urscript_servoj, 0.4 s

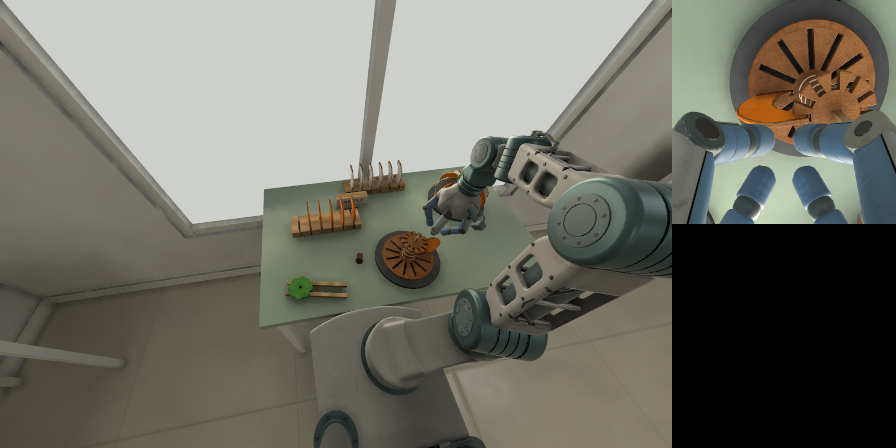R joints 89 -68 -1 119 -13 62 -48, 355 -232 173, 2 10 -99, 79 61 8, 26, tips 0 -23 157, 23 0 157, 0 23 157, -23 0 157. Torso joints 581. Base. Camera 12 149 725, 59 -11 -80, -18 -98 0
servoj([1.5554, -1.1861, -0.0093, 2.0709, -0.2272, 1.0868, -0.8342])
rq_move(213)
set_thumb([0.000, -0.023, 0.157])
set_index([0.023, 0.000, 0.157])
set_middle([0.000, 0.023, 0.157])
set_ring([-0.023, 0.000, 0.157])
set_torso([0.581])
set_base([0.000, 0.000, 0.0000])

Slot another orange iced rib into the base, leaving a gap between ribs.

servoj([1.2947, -1.2775, -0.0707, 2.1188, -0.1891, 1.0320, -0.1080])
rq_move(229)
set_thumb([0.000, -0.020, 0.157])
set_index([0.019, 0.000, 0.156])
set_middle([0.000, 0.019, 0.156])
set_ring([-0.018, 0.000, 0.156])
